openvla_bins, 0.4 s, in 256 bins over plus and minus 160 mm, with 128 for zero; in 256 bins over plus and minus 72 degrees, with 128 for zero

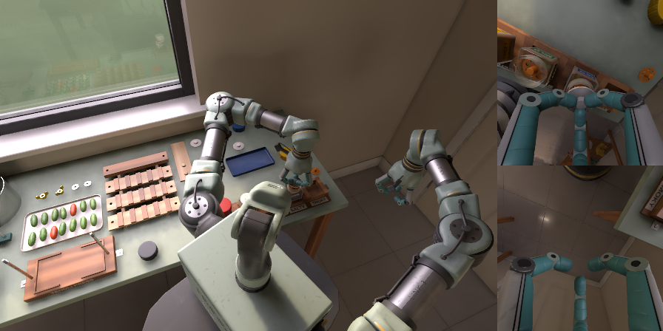R 477 97 959, 0 65 76, -22 -74 64, 25, tips 0 -21 132, 18 10 132, -18 10 132. L 165 58 1031, -1 65 76, 21 -74 63, 12, tips 0 15 132, 12 -7 132, -12 -7 132. Base. Camera 929, 1 -65 -76

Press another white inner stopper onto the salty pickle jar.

128 128 128 128 128 128 45 128 128 128 128 128 128 128 128 128 128 133 134 129 129 128 0 128 128 128 128 128 128 128 128 128 128 128 128
